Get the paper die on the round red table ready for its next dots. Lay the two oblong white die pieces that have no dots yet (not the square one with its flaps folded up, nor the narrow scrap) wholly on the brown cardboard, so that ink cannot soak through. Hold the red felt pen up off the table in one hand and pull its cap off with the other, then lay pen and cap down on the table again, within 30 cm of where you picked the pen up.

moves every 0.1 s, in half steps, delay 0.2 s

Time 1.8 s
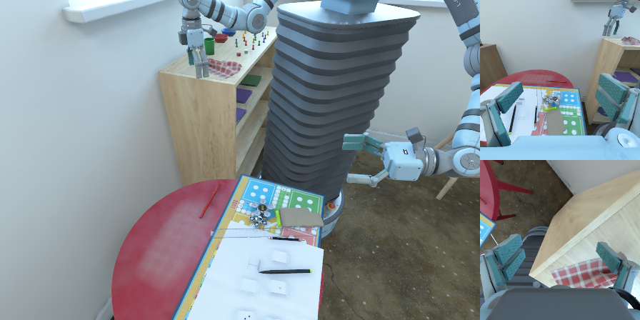C542 R458590471500600500455500590120e509551496 L564597358404518523523498597120e636543382

hold
L498500499
L490502493505494498500
L475508482512486495500
L459512471521478491500
L448512458531468489500
L436512445540458490500
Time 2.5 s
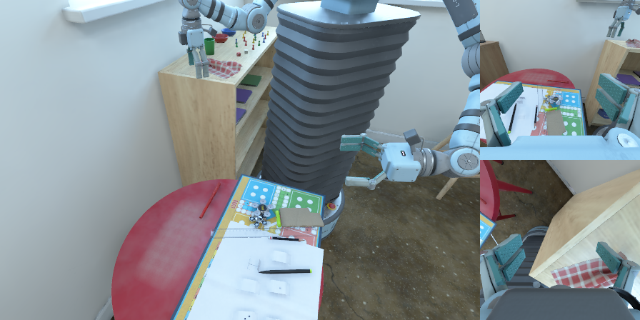C542 R458590471500600500455500590120e509551496 L562598356404518519518494598120e635544382

L427512433550448491500
L421508423559438496500
L423502420567432502500
L426494415577424509500
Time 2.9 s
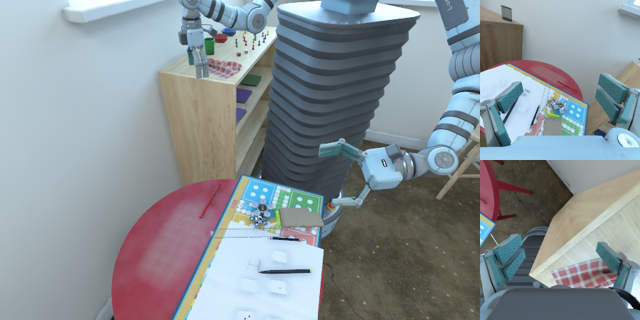C542 R458590470500600500455500590120e509551496 L550601346402522501494470595120e630549383

L433486414584418518500
L444480422585414528500
L455474432587408538500
L464472444587408545500
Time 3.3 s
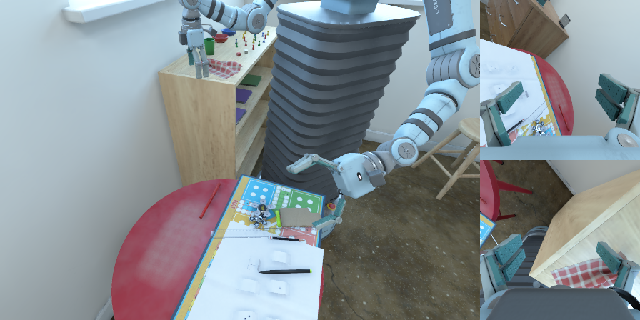C542 R458590470500600500455500590120e509551496 L532600326413528460455422543120e620554385

L472464455583406553500
L487466473578404558500
L499466488572404557500
L504468505564408555500
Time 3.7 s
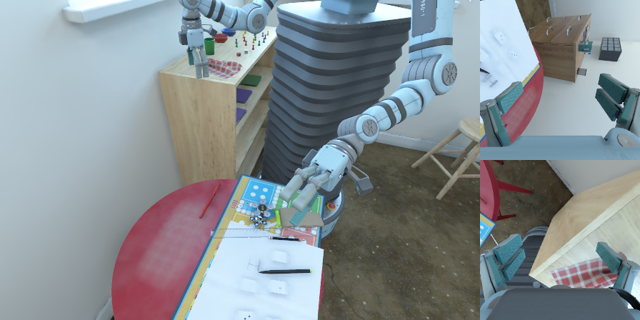C542 R458590470500600500455500590120e509551496 L524595314440540431485409461120e607558386

L509470516555414550500
L511472526548420546500
L512474532542426541500
L512476533535434532500
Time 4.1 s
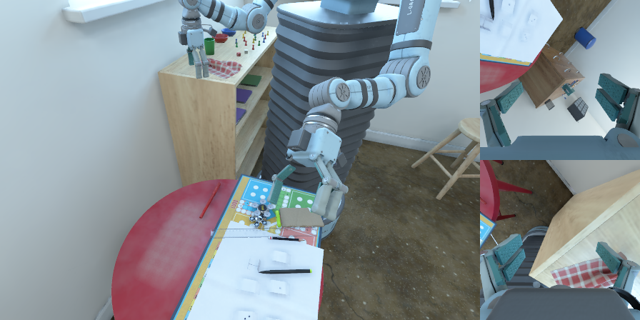C542 R458590470500600500455500590120e509551496 L525588314470558424555445437120e595559387

L511478535527444526500
L508482532522454519500
L507488522516468513500
L504492514510480507500
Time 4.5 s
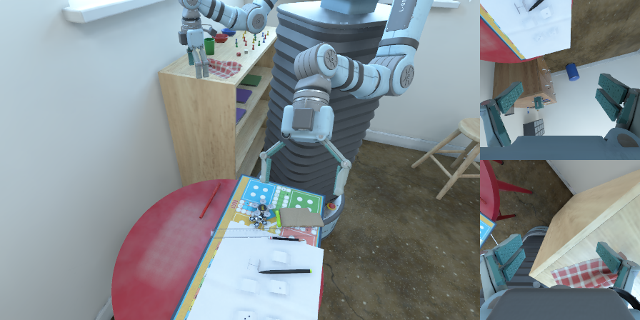C542 R458590470500600500455500590120e509551496 L527582321489571431591480464120e585558387

L503498506
hold
hold
hold
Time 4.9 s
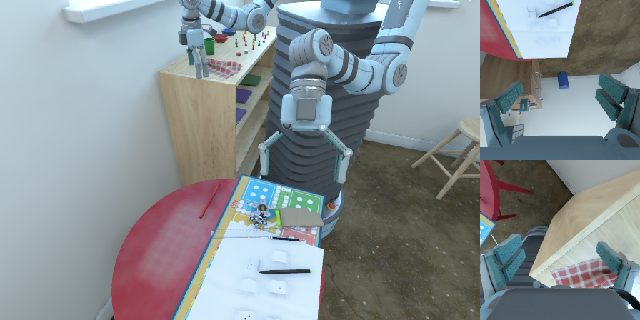C542 R458590471500600500455500590120e509551496 L528581324495576435597488478120e582557387

R501498485494500499460 L500498500500500500460
R503496465488498496460 L500498500500500500460
R505492437479496493460 L500498500500500500460
R508492413470496493460 L500500500500500500460
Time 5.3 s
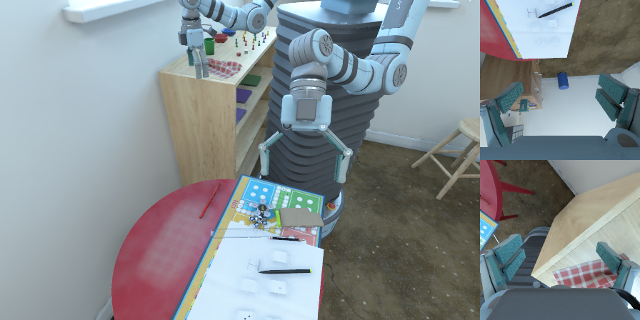C542 R458590468501600497455503589117e509551496 L528581325495576435597488478117e582557387

R507490399465494493460 L500500500500500500470
R509488396464494492461
R508486393462494491500
R508486393462494491500
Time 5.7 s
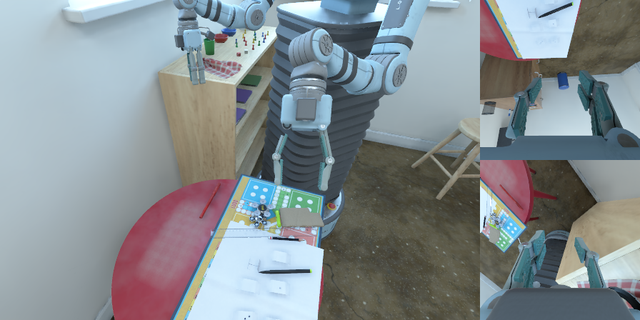C542 R460588452506598480453521586054e508548491 L528581325495576435597488478065e582557387

R509486396462496491500
R509486394461496493500
R507486399461496493500
R506486404464496492500
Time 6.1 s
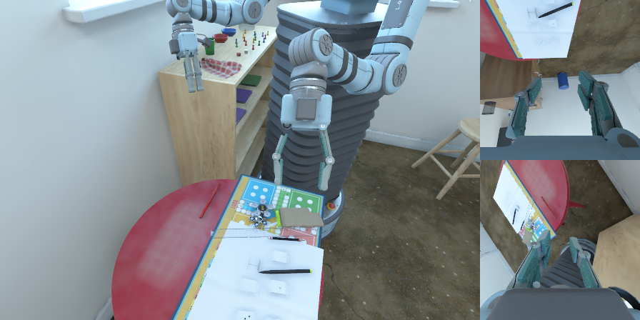C542 R462586429515588456452546575034e505542485 L528581325495576435597488478065e582557387

R504490429473498495500
R501492455483500498500
R500496479491500500500
R498498495495500502500
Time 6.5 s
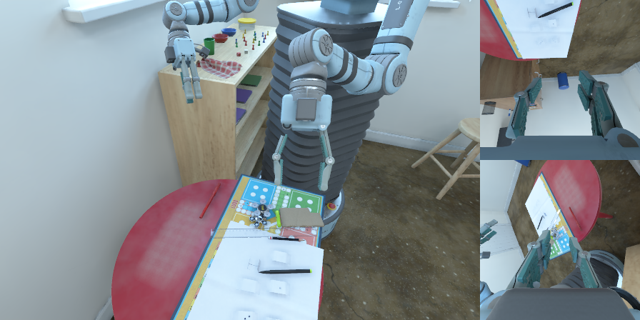C542 R464584410522575437453565560034e500532479 L528581324495576435597488478065e582557387

R498500499
hold
R500500500
hold
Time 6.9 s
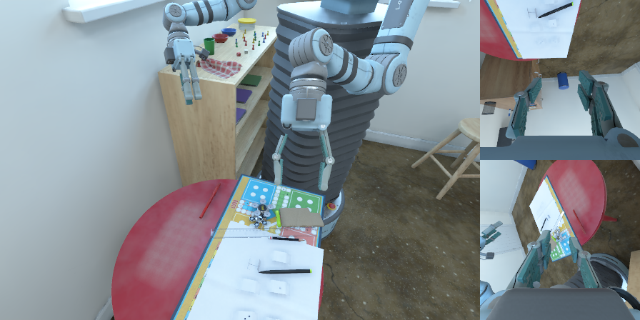C542 R464583407523572434453567557034e499530479 L528581325495576435597488478065e582557387

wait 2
R500498500 L502502501
Re498506499 L502504501
Re500512500 L500510500
Re502520501 L500514500e498516499
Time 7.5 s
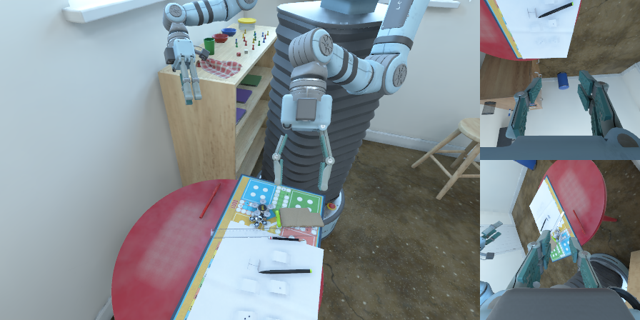C542 R464583407522572434453567557034e499531479 L528581325495576435597488478065e582557387

Re503524499 L500516500e498518499
Re503528499 L500520500e498524499
Re503530499 L500524500e498526499
Re501530498 L500526500e498530499
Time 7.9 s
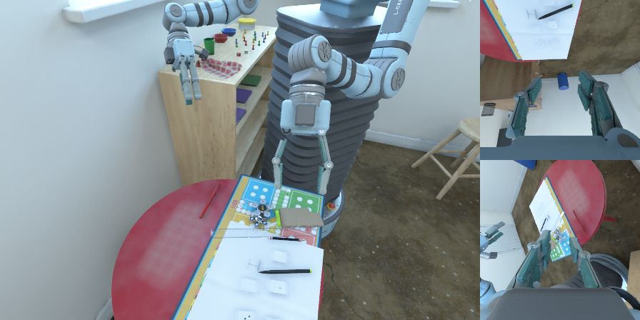C542 R464583407522572434453567557034e500534479 L528584324495576435597488478065e582560387

R500498500e501532498 L500530500e500532500
Re499534497 L500534500e500536500
Re499534497 L502536501e500538500
Re497534496 L502538501e500540500
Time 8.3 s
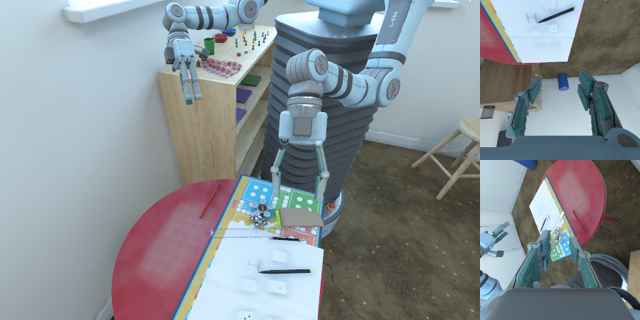C542 R464583407522572434453567557034e501541478 L528589324495576435597488478065e582566387

Re496532495 L500540500e500540500
Re495530497 L500542500e500540500
Re495528497 L499542502e500540500
Re493526496 L499542502e499540502
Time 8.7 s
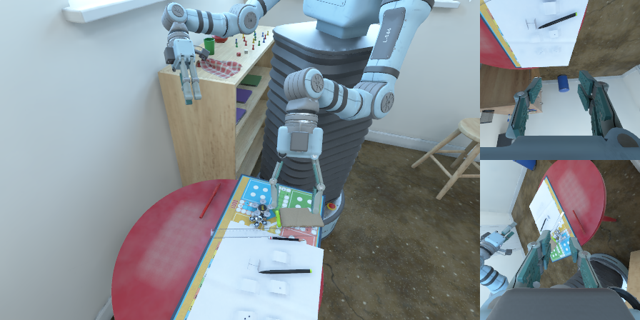C542 R464583407522572434453567558034e501549478 L528599324495576435597488478065e582575387

Re493526496 L500546500e500542500
Re493526496 L500544500e500542500
Re493526496 L500542500e500542500
Re493524496 L500538500e500540500
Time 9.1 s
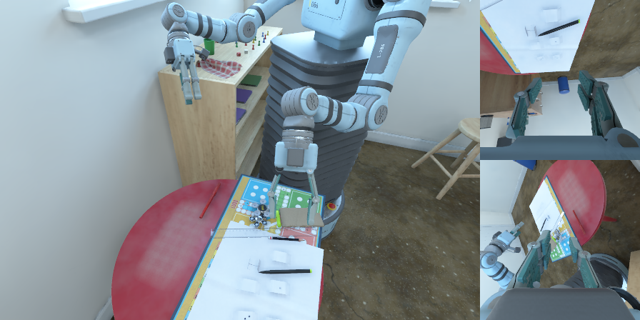C542 R464583407522572434453567557034e500555477 L528607325495576435597488478065e582584388

Re493522496 L500538500e500540500
Re491522495 L500538500e500540500
Re491522495 L502540501e500540500
Re491520495 L502538501e500540500
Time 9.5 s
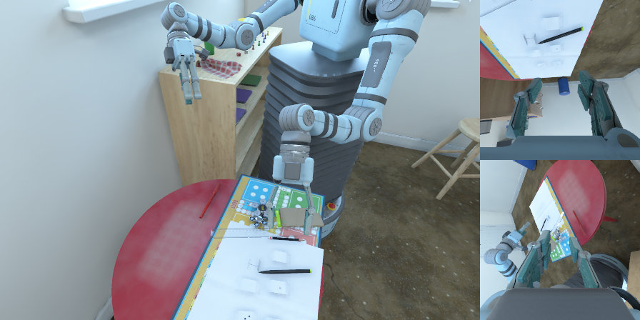C542 R464583407522572434453567557034e498561476 L528617324495576435597488478065e582592388

Re491518495 L500534500e498538499
Re491518495 L500534500e496540498
Re491518495 L500532500e497540496
Re493514496 L500528500e497534496
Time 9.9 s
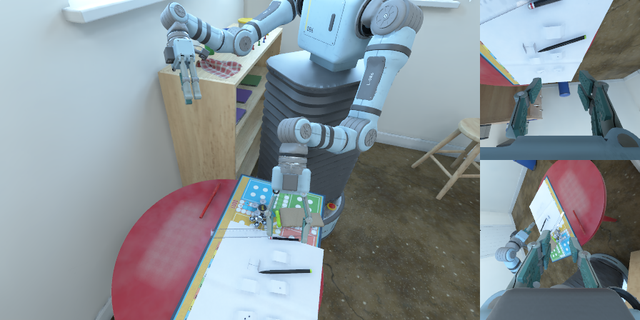C542 R463583407522572434453567557034e497566475 L528625324495576435597488478065e582601387

Re495510497 L500524500e498526499
R502502501e496508498 L500520500e500520500
Re496508498 L502518501e500518500
L502514501e500514500
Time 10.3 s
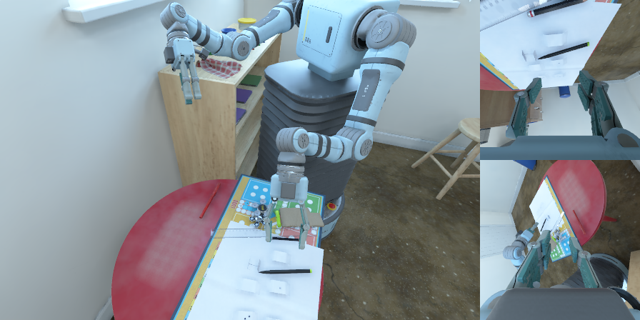C542 R464583407522572434453567557034e495569474 L528632324495576435597488478065e582609387

R500502500 L500512500e500510500
hold
hold
hold
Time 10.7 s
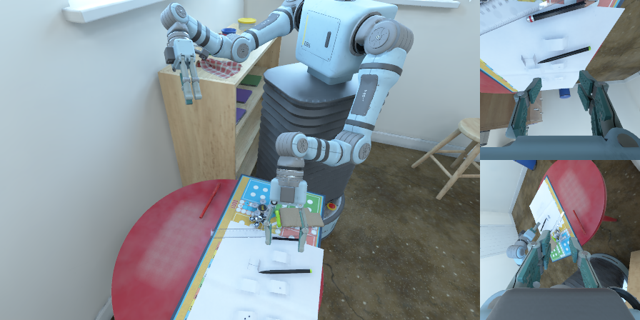C542 R464583407522572434453567557034e495570474 L528635324495576435597488478065e582612387

L501514503500498500500
L501528503
L501548503500498500500
L501564503
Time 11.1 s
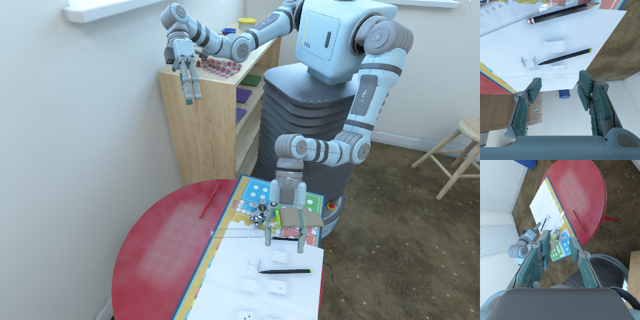C542 R464583407522572434453567557034e495570474 L528637325496576435597488479065e582612387

L501562503502498501500
L501550503
L500534504
L501520503
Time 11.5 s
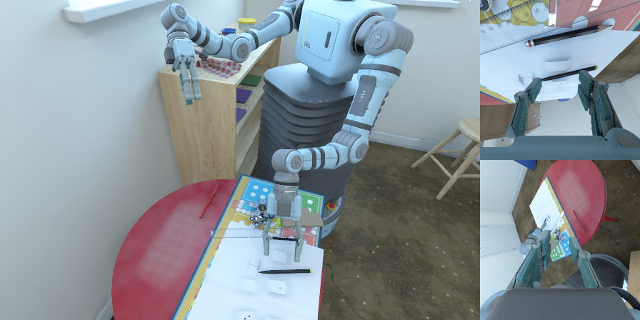C542 R464583407522572434453567557034e495570474 L529649325497576436597488481065e582614391

L500510500
L500508500
hold
hold
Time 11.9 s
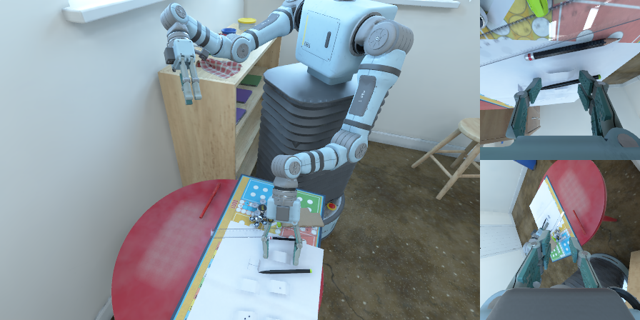C542 R464583407522572434453567557034e495570474 L528653325496576436597488480065e583614392

L502504501500500500500
hold
hold
L500500500
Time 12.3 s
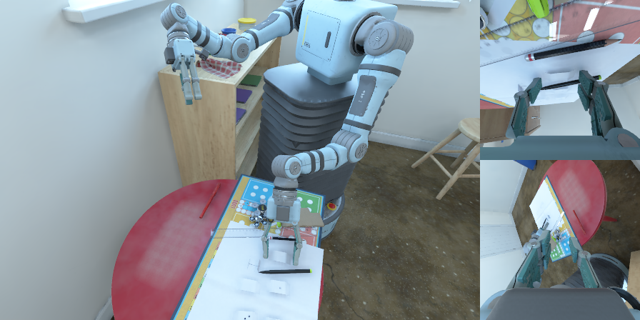C542 R464583407522572434453567557034e495570474 L528653325496576435597489481065e583615392

L500498500
hold
L500498500
L500498500500500500470
hold
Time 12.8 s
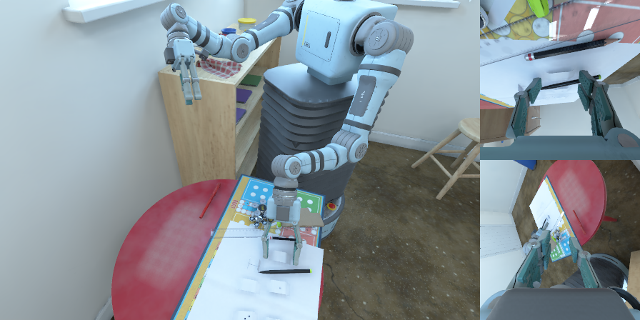C542 R464583407522572434453567557034e495570474 L528653325496576436597489480065e583615392

hold
hold
hold
L500504500
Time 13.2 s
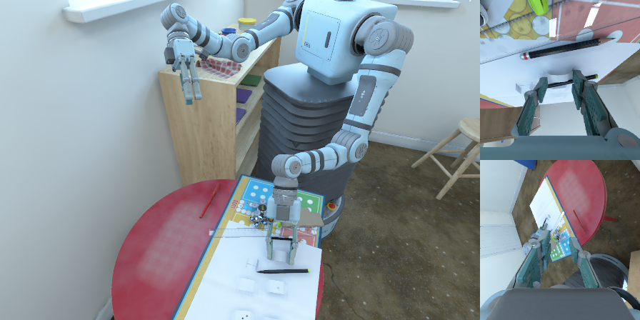C542 R464583407522572434453567557034e495570474 L528653325496576435597489481044e583614392

L500500500
L500488500
L500470500
L500460500
L500464500
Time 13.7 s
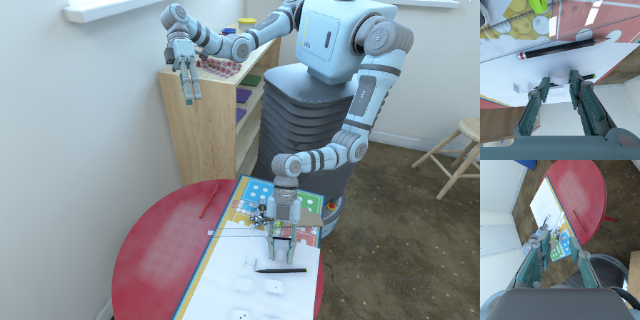C542 R464583407522572434453567557034e495570474 L528652325496576436597488481035e583614392

L500478500
hold
hold
hold
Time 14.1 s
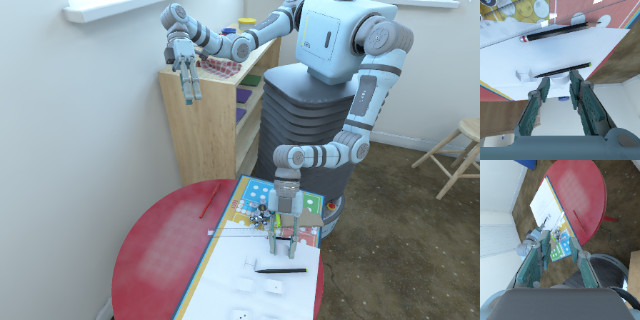C542 R464583407522572434453567557034e495570474 L529645325496576436597489480035e583614390

L502498505498506499500
L503498511498512499500
L505500516500520500500
L508500523500530500500
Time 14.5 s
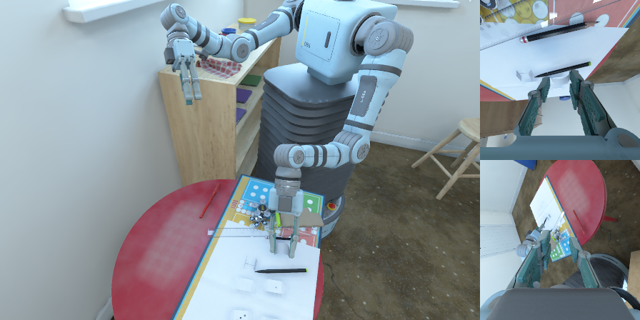C542 R464583407522572434453567557034e495570474 L529645326494576435597488478035e583614390

L510500528500536500500
L509500530500538500500
L509500530502536501500
L510500528502536501500
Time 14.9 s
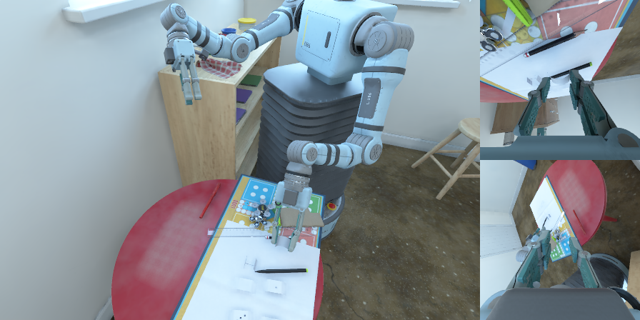C542 R464583407522572434453567557034e495570474 L530644330482576437591488460035e593616391

L510498528500538500500
L509498530500538500500
L508500532503538499500
L509500530503536499500
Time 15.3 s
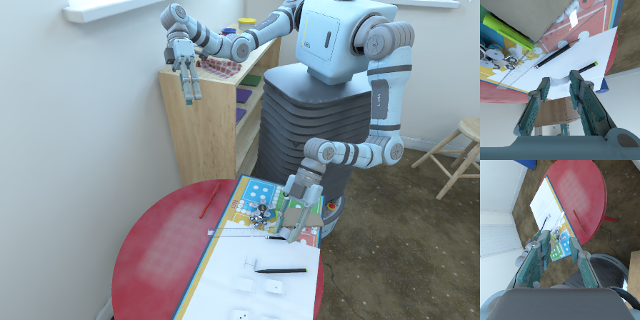C542 R464583407522572434453567557034e495570474 L532644337464576445574488434035e607614388

L509500530500538500500
L509500530500538500500
L510498533502538501500
L510498533502538501500
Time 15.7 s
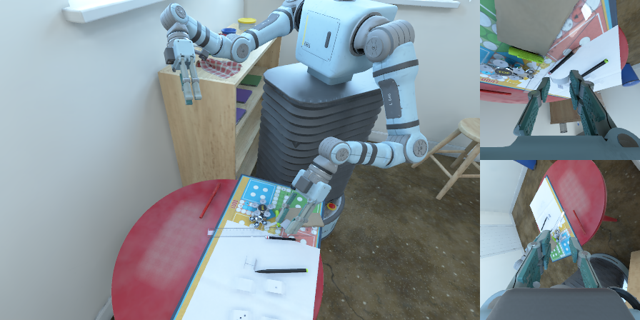C542 R464583407522572434453567557034e495570474 L534644343452576455556487418035e619608384

L511498531502538501500
L511498531503538499500
L511500531501536498500
L511502531500536500500
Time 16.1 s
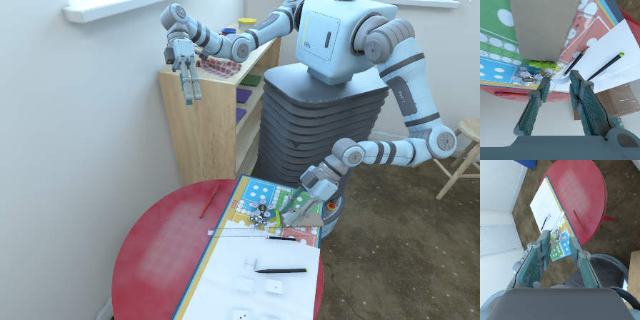C542 R464583407522572434453567557034e495570474 L536643351441576473528488405035e629599378

L509508525502532501500
L507518517502524501500
L504528509500514500500
L502532505
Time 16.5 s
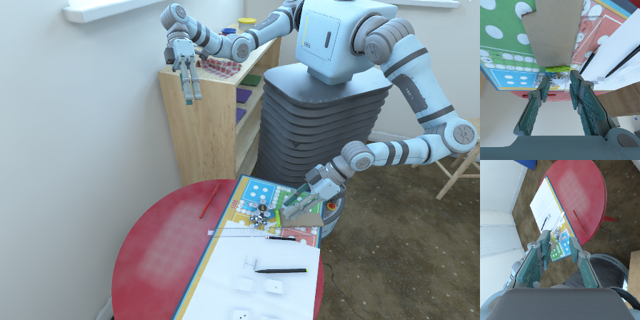C542 R464583407522572434453567557034e495570474 L538645357436576488504488401035e633592373

L499520502
L500506500
hold
hold
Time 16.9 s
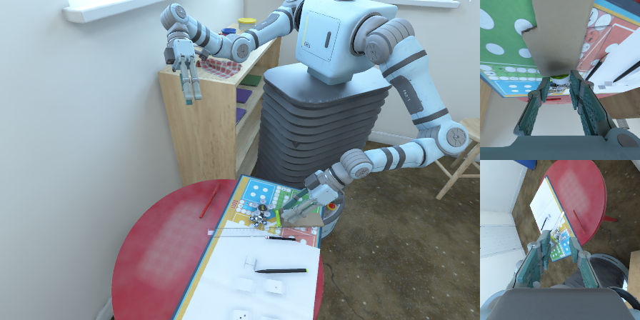C542 R464583407522572434453567557034e495570474 L538650357436576490500488401035e633596377

L500502500
L500504500
L502506501
L502506501500500500509
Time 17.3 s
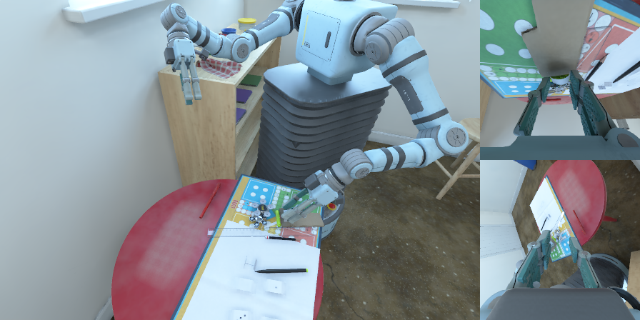C542 R464583407522572434453567557034e495570474 L538650357436576490500488401035e633596377

hold
hold
hold
L500500500500500500509
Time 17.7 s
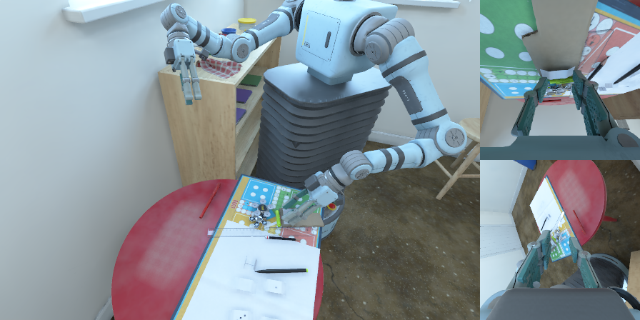C542 R464583407522572434453567557034e495570474 L539651357436576490500488401044e633596377

hold
hold
hold
L499498502500500500513
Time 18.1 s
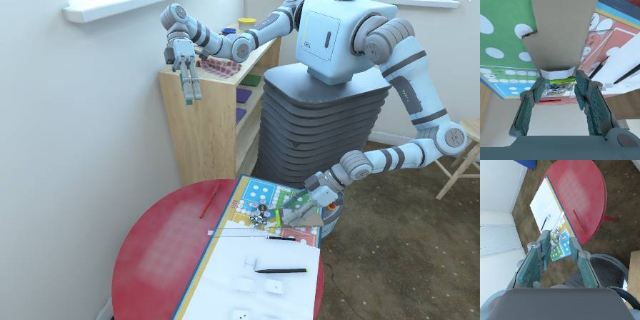C542 R464583407522572434453567557034e495570474 L539651357436576490500488401054e633596377

hold
L500500500
hold
L500496500
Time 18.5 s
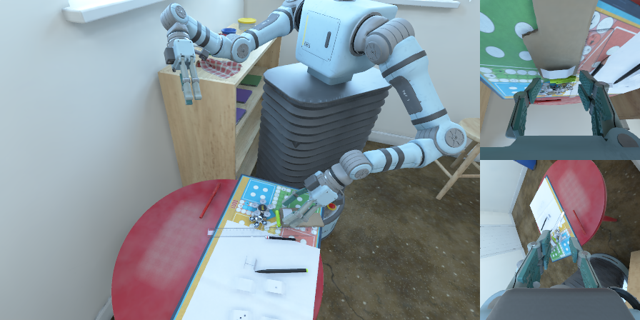C542 R464583407522572434453567557034e495570474 L538651358436576490500488401066e633596378

L500482500
L500468500501502498500
L494464490492510493500
L485468478484518487500
L479482471481522485500
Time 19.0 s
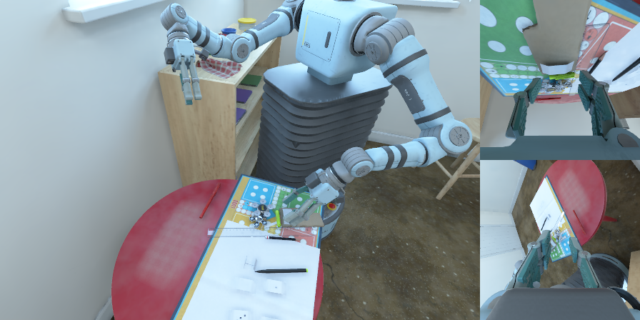C542 R464583407522572434453567557034e495570474 L538649357436576491500488401067e633593375

L479496468479524484500
L477500467475524482500
L477500467475524482500
L479500468476524480500
